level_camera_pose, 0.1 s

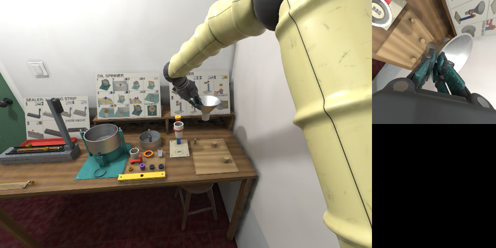R 61 340 745, 49 80 34, 66 -60 46, 7. Camera 666, 0 52 85, 100 0 0
R515585436549580534566440546007

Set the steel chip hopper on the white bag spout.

R503582433549580535565440546000
